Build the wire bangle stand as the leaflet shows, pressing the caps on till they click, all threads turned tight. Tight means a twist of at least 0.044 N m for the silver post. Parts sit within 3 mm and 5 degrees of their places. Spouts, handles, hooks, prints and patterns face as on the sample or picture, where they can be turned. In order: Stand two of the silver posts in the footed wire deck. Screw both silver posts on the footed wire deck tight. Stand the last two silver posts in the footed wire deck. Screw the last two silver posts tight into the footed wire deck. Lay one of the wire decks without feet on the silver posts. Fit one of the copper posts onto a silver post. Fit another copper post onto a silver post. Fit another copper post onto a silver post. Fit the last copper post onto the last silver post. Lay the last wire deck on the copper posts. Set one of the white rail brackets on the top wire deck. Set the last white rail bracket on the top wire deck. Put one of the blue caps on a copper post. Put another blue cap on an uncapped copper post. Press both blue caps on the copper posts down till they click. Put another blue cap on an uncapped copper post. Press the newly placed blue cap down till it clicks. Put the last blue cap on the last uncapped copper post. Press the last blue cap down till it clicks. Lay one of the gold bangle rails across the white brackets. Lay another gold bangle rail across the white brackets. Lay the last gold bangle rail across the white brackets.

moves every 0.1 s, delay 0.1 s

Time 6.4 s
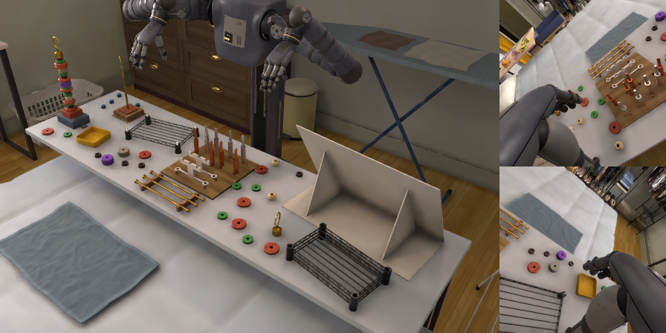C534 R412663664500600500434500425096t515488623i521606624m504606625r487607622l472604602e384640745 L521663621500600500566500575096t515512623i521394624m504394625r487393622l472396602e591670660

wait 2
Li501500500r500511501l500502501
Li502500500m501500500r500542494l502524507
Lm502500500r502564467l506554496
Li502500500r503553448l507562468
Lr502526452l504540454
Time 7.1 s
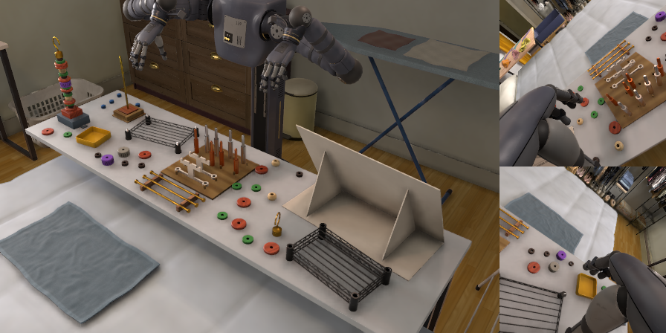C534 R412663664500600500434500425096t515488623i521606624m504606625r487607622l472604602e384640745 L521663621500600500566500575096t515512623i523395624m505394625r488435615l474421609e591670660

Ll502514464
Lr500500492
Lr500499497l501500497
Ll501500498
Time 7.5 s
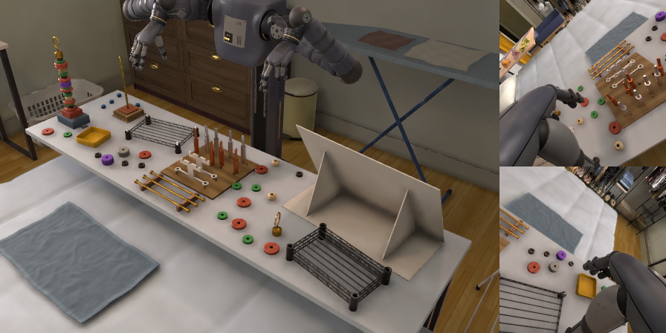C534 R412663664500600500434500425096t515488623i521606624m504606625r487607622l472604602e384640745 L521663621500600500566500575096t515512623i524395624m506394625r490461567l478462564e591670660

Ri501500500r500489501l500498501 Ll501500498
Ri502500500m501500500r500458494l502476507
Rm502500500r502436467l506446496 Ll500500498
Rm502500500r503447447l507438468
Ri501500500r502475452l504460454
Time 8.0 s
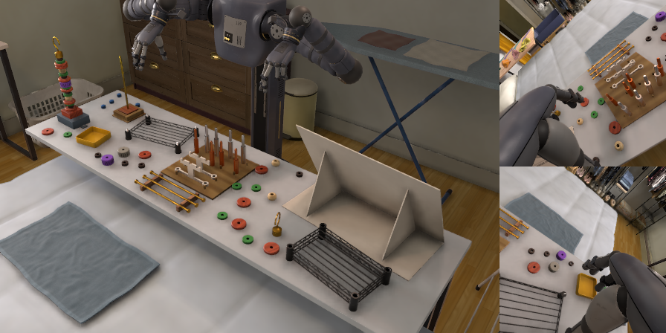C534 R412663664500600500434500425096t515488623i523605624m505606625r488552605l475565607e384640745 L521663621500600500566500575096t515512623i524395624m506394625r490460566l479462561e591670660

Ll500499499
Rl501500485
Rr500500498l501500497
R500499500r500500499l501500498
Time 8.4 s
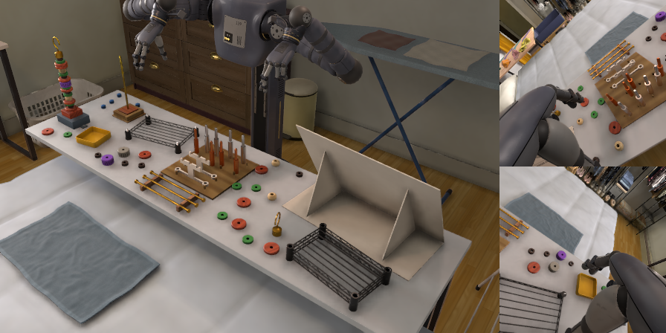C534 R412663664500600500434500425096t515488623i524605624m506606625r490540567l478539563e384640745 L521663621500600500566500575096t515512623i524395624m506394625r490460566l478461560e591670660

R500498500
R500495500l500500498e500495500 Le499501501
R500493500l500500498e500492500 Le498502502
R500491501e500490500 Le497502502
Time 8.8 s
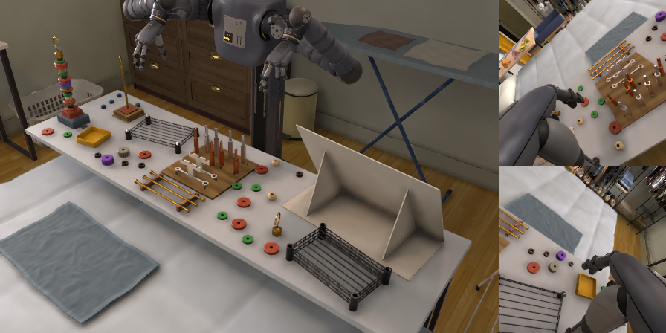C534 R412661664500600500434500425096t515488623i524605624m506606625r490540567l478539561e384638745 L521663621500600500566500575096t515512623i524395624m506394625r490460566l478461560e590670660

R500489501e500489500 L500502501e497503503
R500486500e500487500 Le498502504
R500485500e500485500 Le497501504
R500483500e500483500 Le497500505
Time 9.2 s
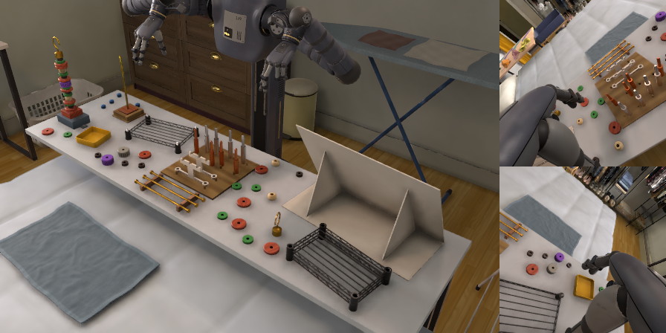C534 R412656664500600500434500425096t515488623i524605624m506606625r490540566l478539560e384633745 L521663621500600500566500575096t515512623i524395624m506394625r490460566l478461560e589671662

R500482500e500481500 Le497499507
R500480500e500480500 Le497499508
R500480501e500480500 Le497499509
R500478501e500479500 Le498497510
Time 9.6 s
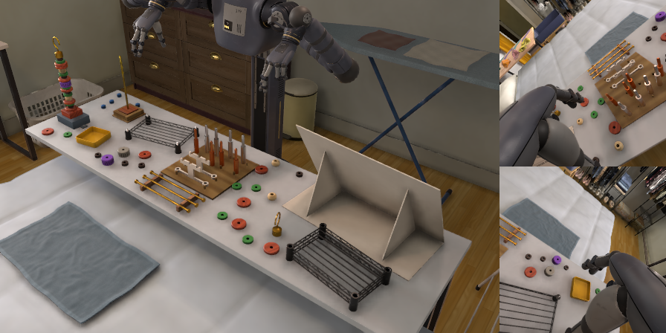C534 R412648664500600500434500425096t515488623i524605624m506606625r490540566l478539560e384624745 L521663621500600500566500575096t515512623i524395624m506394625r490460566l478461560e588670665

R500478500e500478500 Le498496511
R500477500e500477500 Le498495511
R500477500e500478500 Le499495512
R500477500e500478500 Le499494512
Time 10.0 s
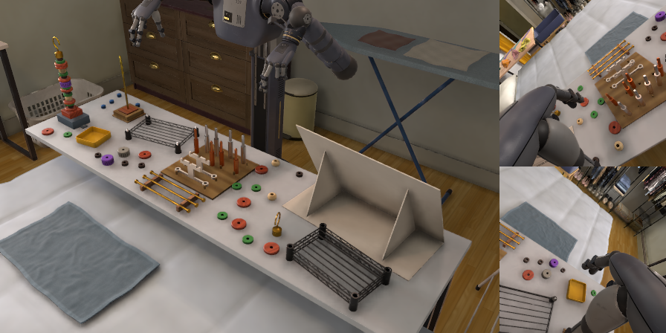C534 R412638664500600500434500425096t515488623i524605624m506606625r490540566l478539560e384615745 L521663621500600500566500575096t515512623i524395624m506394625r490460566l478461560e587668670

R500478500e500478500 Le499493512
R500478501e500479500 Le499492512
R500479501e500480500 Le499492512
R500480500e500480500 Le499491512
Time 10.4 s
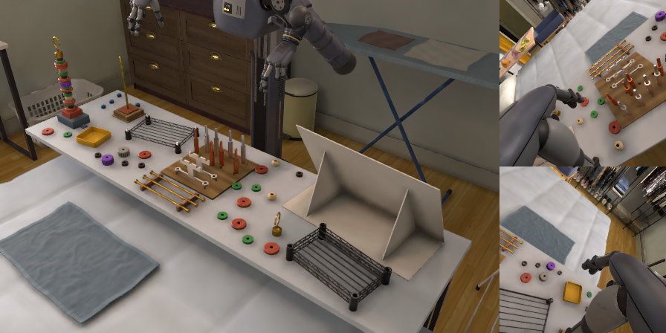C534 R412629664500600500434500425096t515488623i524605624m506606625r490540566l478539560e384606745 L521663621500600500566500575096t515512623i524395624m506394625r490460566l478461560e587665675

R500482500e500480500 L500499500e500490512
R500483500e499481500 Le499490512
R500485500e499484500 Le499491511
R499487500e500487500 Le500493509
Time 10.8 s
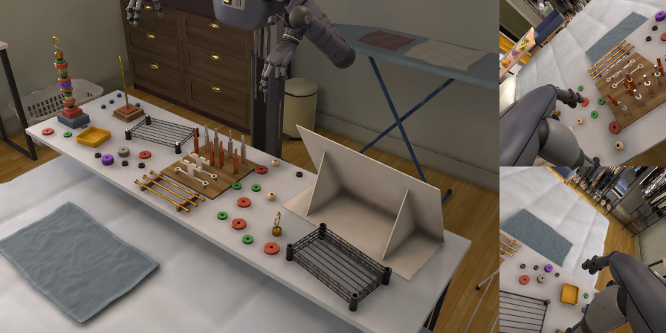C534 R412621664500600500434500425096t515488623i524605624m506606625r490540566l478539560e384598745 L521663621500600500566500575096t515512623i524395624m506394625r490460566l478461560e587661680

R500489500e500489500 Le500494507
R500490500e500490500 Le500495505
R500492500e500492500 L500499500e500495504
R500495501 Le500497503
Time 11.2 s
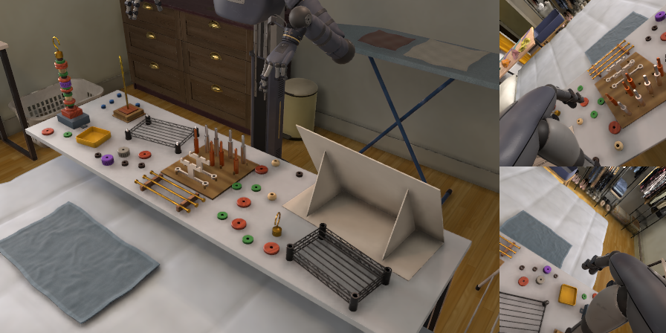C534 R412617664500600500434500425096t515488623i524605624m506606625r490540566l478539560e384593745 L521663621500600500566500575096t515512623i524395624m506394625r490460566l478461560e587659683

R500497501
hold
hold
hold
hold
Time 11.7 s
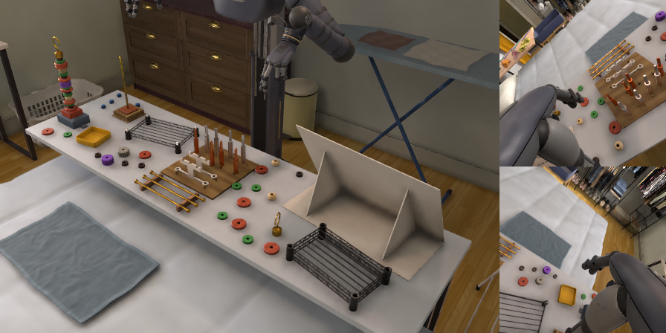C534 R412616664500600500434500425096t515488623i524605624m506606625r490540566l478539560e384593745 L521663621500600500566500575096t515512623i524395624m506394625r490460566l478461560e587658683

R503501499500500498500
R507504498499500494500e499501501
R511507497498500490500e498503502
R515508497498501486500e498503502
R520509496498502482500e498504502
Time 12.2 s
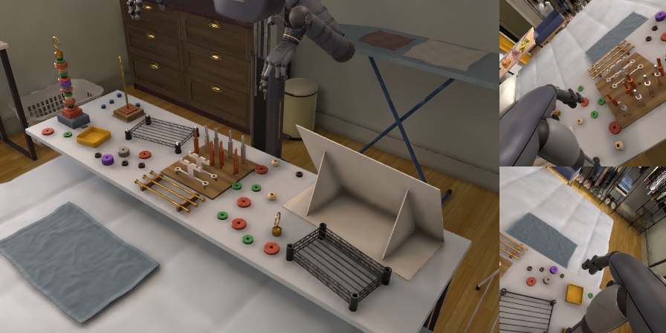C534 R416618663510599498434505425096t515488623i524605624m506606625r490540566l478539560e383594746 L521663621500600500566500575096t515512623i524395624m506394625r490460566l478461560e587658683

R525509495498503478500e498505502
R530508495498504474500e498505502
R534505495499505470500e497508503
R536502496500507466500e497508503
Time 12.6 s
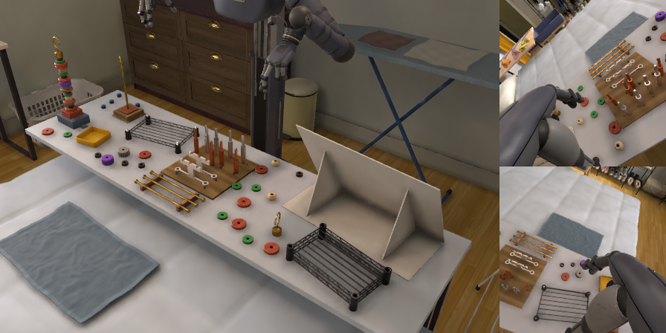C534 R429621660543590494436526428096t515488623i524605624m506606625r490540566l478539560e382596747 L521663621500600500566500575096t515512623i524395624m506394625r490460566l478461560e587658683

R537497496502510462500e496508505
R536490495504512458500e496509505
R533483493506515455500e495510507
R527477491509518452500e495512507
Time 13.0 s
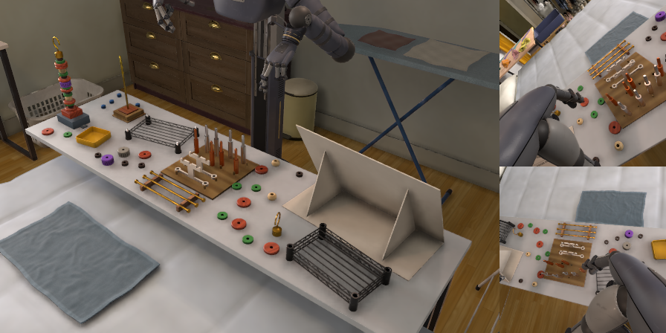C534 R444619658579560489448557436096t515488623i524605624m506606625r490540566l478539560e381599748 L521663621500600500566500575096t515512623i524395624m506394625r490460566l478461560e587658683

R520471489512520449500e495512507 Le500498501
R510467485515521446500e495512507
R497466482518522444500e495512508
R484467478521523442500e496514507
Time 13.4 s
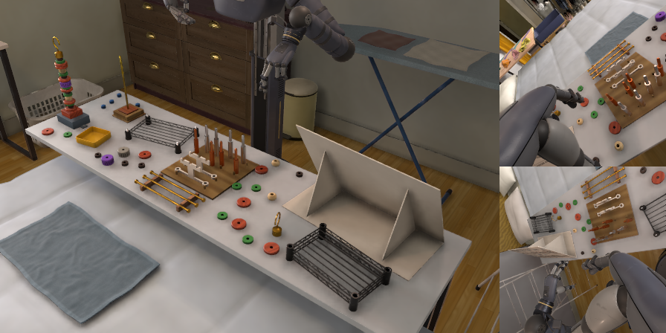C534 R454605653594496467489591459096t515488623i524605624m506606625r490540566l478539560e379604750 L521663621500600500566500575096t515512623i524395624m506394625r490460566l478461560e587658683

R471472475524524441500e496514508
R459481473526524440500e496514509
R448491473527524439500e496512509
R440505474528524439500e497513507
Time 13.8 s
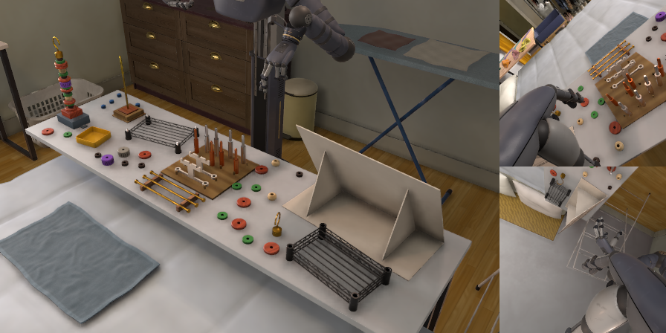C534 R438590639539448424566574483096t515488623i524605624m506606625r490540566l478539560e377610754 L521663621500600500566500575096t515512623i524395624m506394625r490460566l478461560e587658683

R435518477528524439500e497513508
R435532482527524440500
R437544489527525442500
R441554497526525443500
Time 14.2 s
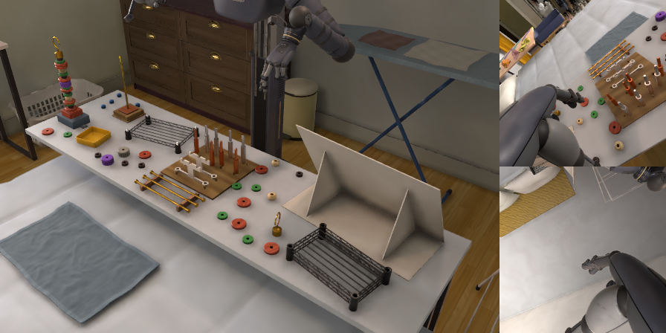C534 R408601629471481406595505470096t515488623i524605624m506606625r490540566l478539560e376614758 L521663621500600500566500575096t515512623i524395624m506394625r490460566l478461560e587658683

R448560505525525445500
R456565511524525448500
R465565517523525452500
R473565522522525456500
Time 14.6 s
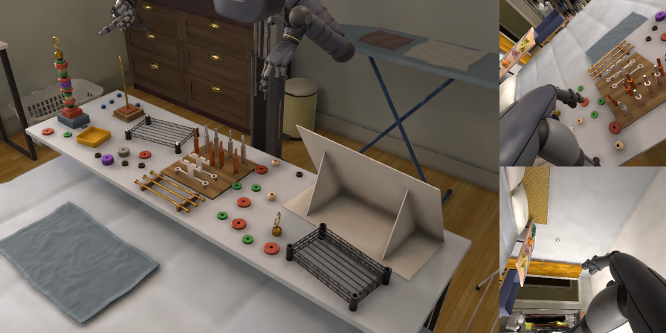C534 R386630632450547427560458432096t515488623i524605624m506606625r490540566l478539560e375618761 L521663621500600500566500575096t515512623i524395624m506394625r490460566l478461560e587658683

R478562526521526462500
R482558529520525467500e500509505
R487552530519523471500
R492546529518521475500
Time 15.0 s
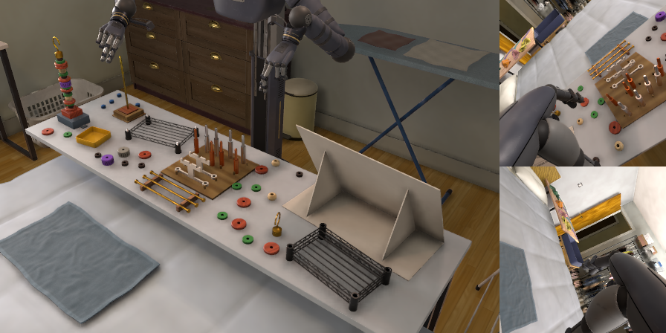C534 R378657645468588464506464407096t515488623i524605624m506606625r490540566l478539560e375623764 L521663621500600500566500575096t515512623i524395624m506394625r490460566l478461560e587658683

R497539528516519479500
R500532525514516483500
R502525522512513486500
R502519517509510489500e500501501
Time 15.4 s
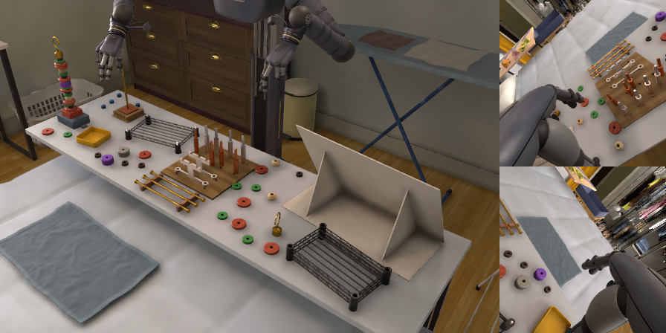C534 R377674658491599491473489404096t515488623i524605624m506606625r490540566l478539560e376626765 L521663621500600500566500575096t515512623i524395624m506394625r490460566l478461560e587658683

R501513513507507493500
R501507508504504496500
hold
hold
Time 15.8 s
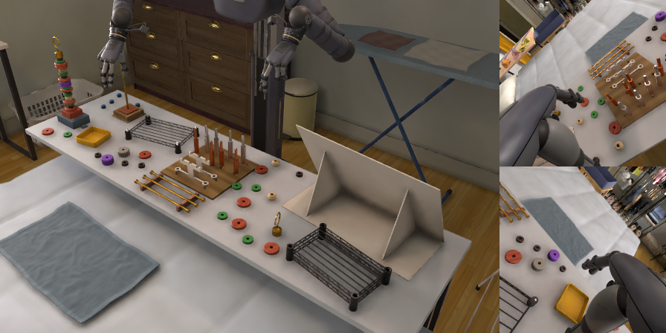C534 R379679663500600500464500407096t515488623i524605624m506606625r490540566l478539560e375627766 L521663621500600500566500575096t515512623i524395624m506394625r490460566l478461560e587658683

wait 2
Rt500502501i500496501m500498500 Lt500498501i500504501m500502500
Rt500510501i500486501m500489500 Lt500490501i500514501m500511500
Rt500511501i500486501m500488500 Lt500489501i500514501m500512500
Rt500514501i500488500m500488500 Lt500486501i500511500m500512500
